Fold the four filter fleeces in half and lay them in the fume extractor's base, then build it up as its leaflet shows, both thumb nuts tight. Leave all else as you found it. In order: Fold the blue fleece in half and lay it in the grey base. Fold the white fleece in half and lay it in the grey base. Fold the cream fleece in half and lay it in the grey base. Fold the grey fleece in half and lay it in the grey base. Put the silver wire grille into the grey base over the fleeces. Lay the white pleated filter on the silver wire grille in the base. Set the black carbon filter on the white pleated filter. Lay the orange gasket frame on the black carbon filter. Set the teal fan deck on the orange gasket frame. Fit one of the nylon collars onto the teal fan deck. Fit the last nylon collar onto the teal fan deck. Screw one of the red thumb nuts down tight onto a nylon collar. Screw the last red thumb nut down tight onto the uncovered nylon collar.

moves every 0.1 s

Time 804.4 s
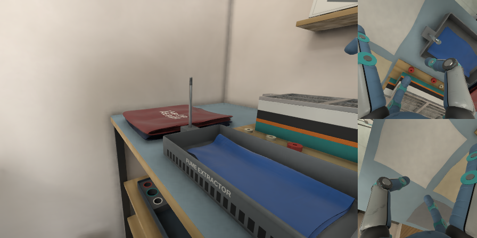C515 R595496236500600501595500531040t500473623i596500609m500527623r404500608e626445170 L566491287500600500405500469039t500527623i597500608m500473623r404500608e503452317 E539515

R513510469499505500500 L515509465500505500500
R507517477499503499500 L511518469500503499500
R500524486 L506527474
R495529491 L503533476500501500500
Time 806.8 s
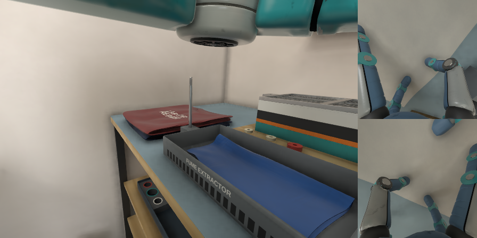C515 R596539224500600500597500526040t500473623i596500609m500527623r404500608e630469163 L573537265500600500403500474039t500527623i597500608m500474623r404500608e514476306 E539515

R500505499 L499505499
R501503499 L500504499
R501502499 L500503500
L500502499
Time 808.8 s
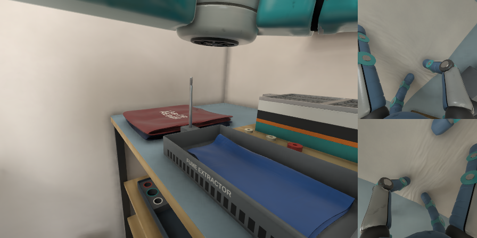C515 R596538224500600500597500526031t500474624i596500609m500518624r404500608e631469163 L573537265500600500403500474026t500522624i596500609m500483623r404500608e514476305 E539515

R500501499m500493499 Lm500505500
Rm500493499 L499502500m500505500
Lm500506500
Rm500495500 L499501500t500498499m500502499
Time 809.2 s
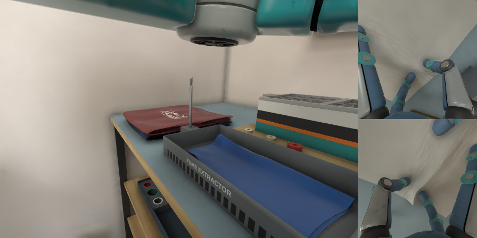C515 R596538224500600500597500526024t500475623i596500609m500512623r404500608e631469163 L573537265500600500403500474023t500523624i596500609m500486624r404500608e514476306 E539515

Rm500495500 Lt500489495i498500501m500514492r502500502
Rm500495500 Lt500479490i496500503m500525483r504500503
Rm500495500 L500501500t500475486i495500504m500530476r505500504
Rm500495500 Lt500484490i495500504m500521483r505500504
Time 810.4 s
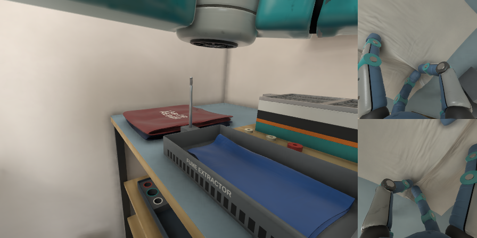C515 R596539224500600500597500526000t500481622i596500609m500494622r405500610e630469162 L573538265500600500403500474000t500511620i580500620m500499617r420500620e514477305 E539515

Rt500520489i495500504m500473478r504500503 L500502500i496500502m500521483r505500502
Rt500520488m500472476r505500504 Li497500501r504500502
R500500500i495500504m500474477r505500504 L500502499t500483489
Ri495500504m500474476r505500504 Li498500501
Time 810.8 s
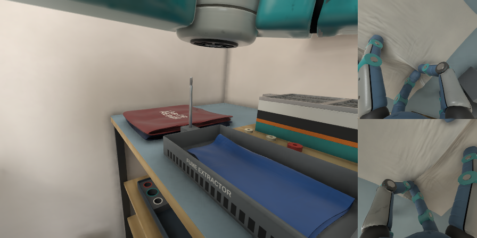C515 R596539224500600500597500526000t500483621i590500613m500490620r410500614e630469163 L573538265500600500403500474000t500511620i577500621m500499618r424500622e514477305 E539515

R500501500i494500504r506500504
Ri494500504r506500504 L500501500
Ri494500504r506500504
Ri494500503r506500503 L500502500m500522482
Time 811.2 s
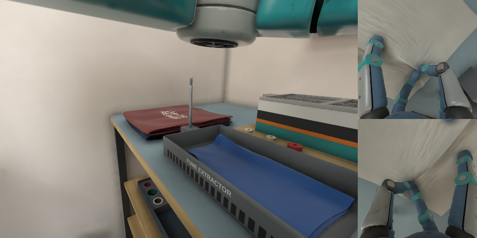C515 R596539224500600500597500526000t500483621i584500618m500490620r417500618e630469163 L573538265500600500403500474000t500511620i577500621m500499618r424500622e514477305 E539515

Ri494500503r506500503
hold
Ri495500502r505500502
Ri496500502r504500502
hold
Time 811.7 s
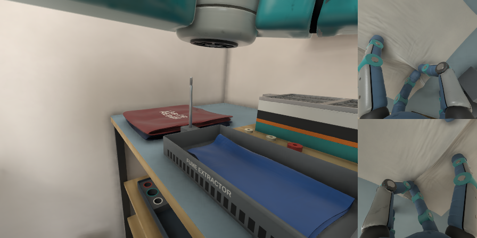C515 R596539224500600500597500526000t500483621i576500621m500490620r424500621e630469163 L573538265500600500403500474000t500511620i577500621m500499618r424500622e514477305 E539515

hold
R500496500 L500497500
R500491500 L500491500
R500483500e500507496 L500483500
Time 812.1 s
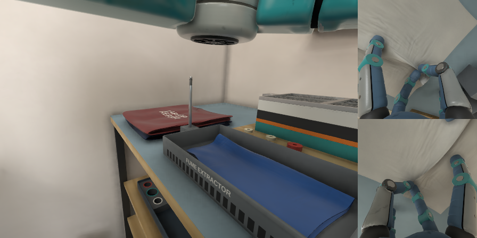C515 R596537224500600500597500526000t500483621i575500622m500490620r425500622e630468162 L573536265500600500403500474000t500511620i576500622m500499618r425500622e514476305 E539515

R499477499m500474475e499517493 L499476499
R499476498500501500500t500499502i521500487m500508504r479500487e499516496 L499475499
R500484499t500500502e499507500 L500484500
Rt500501502 L499494500
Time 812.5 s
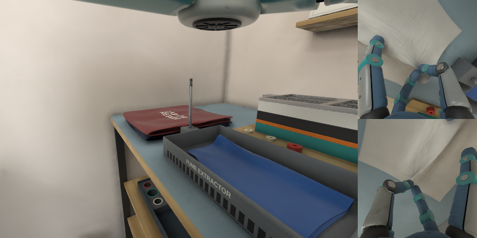C515 R596529224500600500597500525000t500482623i592500612m500495623r408500612e630474160 L573528265500600500403500474000t500511620i576500622m500499618r425500622e514471306 E539515

Rt500504500m500508501
Rt500505500m500507500
Rt500506500
Rt500505500 Lr502500501
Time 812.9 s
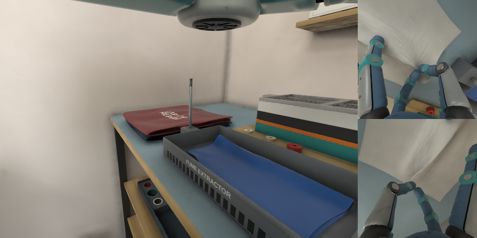C515 R596530224500600500597500525000t500488623i596500609m500501623r404500609e630474160 L573529265500600500403500474000t500511620i576500622m500499618r425500622e514471306 E539515

Rt500506500 Lr504500501
Rt500506500m500501500 Lr513500504
Rt500506500
Rt500506500 Lr512500503
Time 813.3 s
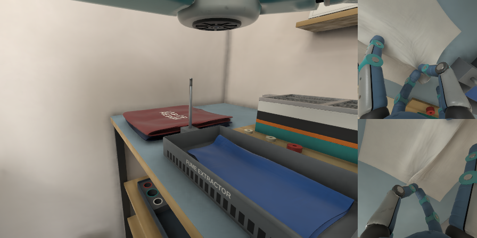C515 R596530224500600500597500525000t500493624i596500609m500504624r404500609e630474160 L573529265500600500403500474000t500511620i576500622m500499618r435500625e514471306 E539515

Rt500510494i498500501m500485491r501500501 Lr509500502
Ri495500504m500486491r505500504 Lr507500501
Rt500502498i495500504m500494497 Lr506500500
Rt500503498i495500504m500494497r505500504 Lr505500500
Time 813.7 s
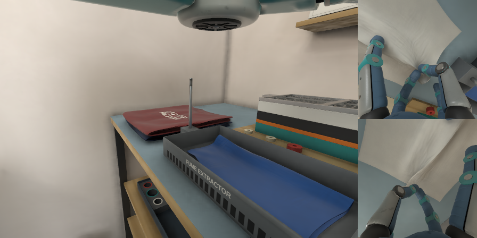C515 R596530224500600500597500525000t500494623i592500612m500503623r408500612e630474160 L573529265500600500403500474000t500511620i576500622m500499618r444500626e514471306 E539515

Rt500503498i495500504m500495497r504500503 Lr505500500
Ri495500504r504500503 Lr505500499
hold
Ri498500501 Lr504500499
Ri500500499 Lr505500499
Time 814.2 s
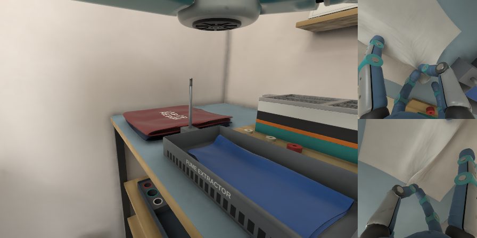C515 R596530224500600500597500525000t500494623i587500616m500503623r412500615e630474160 L573529265500600500403500474000t500511620i576500622m500499618r450500626e514471306 E539515

Ri501500499r511500506 Lr505500499
Rr509500505 Lr505500499
Rt500505498m500494497r514500507 Lr505500499
Rr514500506 Lr504500498
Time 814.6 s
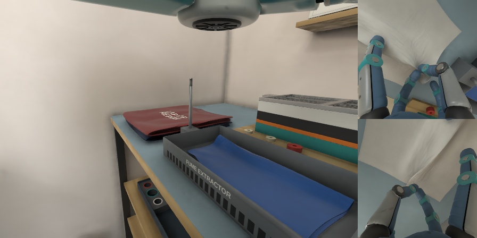C515 R596530224500600500597500525000t500494623i588500615m500503623r420500620e630474160 L573529265500600500403500474000t500511620i576500622m500499618r455500625e514471306 E539515

Rr514500506 Lr503500499
Rt500504498r513500504
Rr509500502
Rr506500501
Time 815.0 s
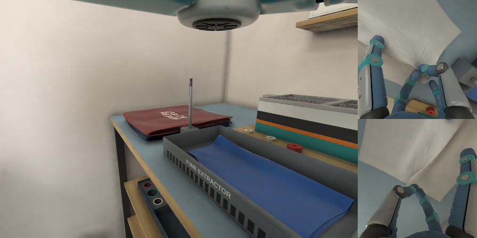C515 R596530224500600500597500525000t500494623i588500615m500504623r436500626e630474160 L573529265500600500403500474000t500511620i576500622m500499618r458500623e514471306 E539515

Rr506500501
Rr506500500
hold
Rr505500500
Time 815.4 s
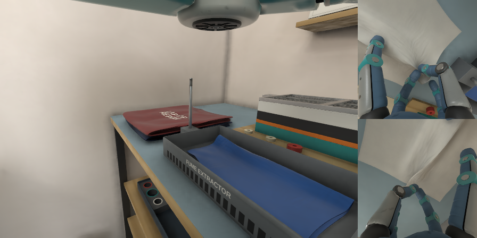C515 R596530224500600500597500525000t500494623i588500615m500504623r444500626e630474160 L573529265500600500403500474000t500511620i576500622m500499618r459500623e514471306 E539515

Rt500500499i509500493m500499499r494500499
R499499499500501500500t500492500m500511500r460500483e500505500
R498500499500502500500t500484500m500519500e500513501
R495501500t500481500m500523500e499537506
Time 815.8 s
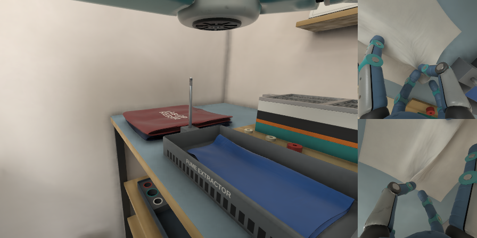C515 R596530224500600500597500524009t500487623i595500609m500510623r416500618e630476160 L573528265500600500403500474000t500511620i576500622m500499618r459500623e514471306 E539515

R494502500500503500500t500485500i501500499r488500491e494570510
R496503498500506500500e487577510
R499502496500506500500r498500498e484560509
R499500498500504499500e489534507
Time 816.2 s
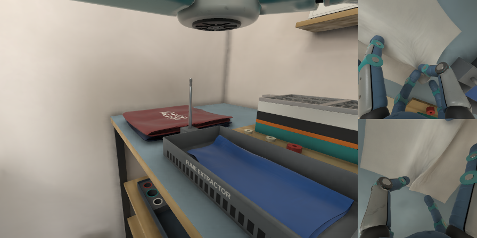C515 R594531224499600500598501518041t500473623i596500608m500527623r405500609e625504164 L573529265500600500403500474000t500511620i576500622m500499618r459500623e514471306 E539515

Re496514504
Rr498500498
hold
R499498499
hold
R499500500
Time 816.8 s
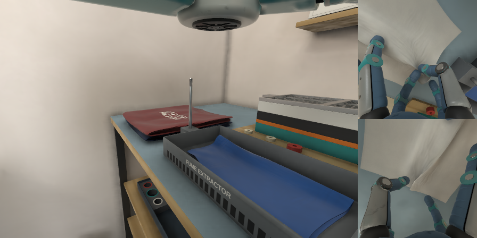C515 R594531224500600500599500517042t500473623i596500608m500528623r405500610e624507165 L573529265500600500403500474000t500511620i576500622m500499618r459500623e514471306 E539515

R499503500500501501500
R499505499500502501500
R499503498500502500500
R499500499
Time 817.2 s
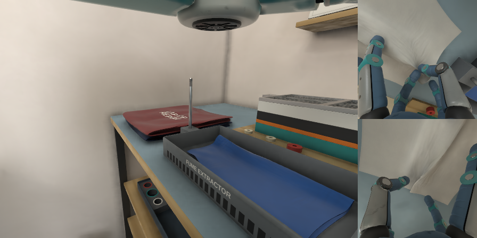C515 R593533223499600500599501515042t500473623i596500608m500528623r405500610e624508164 L573529265500600500403500474000t500511620i576500622m500499618r459500623e514471306 E539515

hold
hold
hold
R499500500500499500500
Re495502498 Le500498499
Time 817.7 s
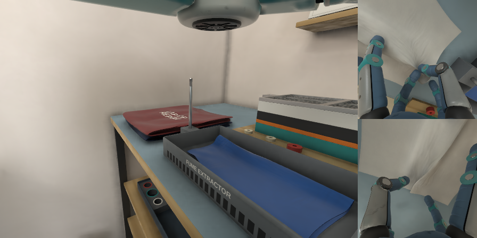C515 R593533224499600500599501515042t500473623i596500608m500528623r405500610e624508165 L573529265500600500403500474000t500511620i576500622m500499618r459500623e514471306 E539515

Re493499496 L500500499e499495498
R499499499e494494493 L499500499e499494498
Re494491492 Le499494498
Re493489492 Le499492497
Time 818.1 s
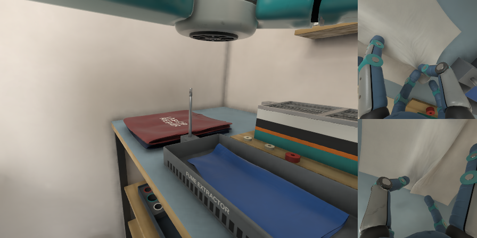C515 R588544224499600500599501515042t500473623i596500608m500528623r405500610e616517162 L568539265500600500403500474000t500511620i576500622m500499618r459500623e509479305 E539515

Re493488491 Le499491496
Re493488491 Le499491496
Re493488492 Le499491496
Re493488493 Le499491496
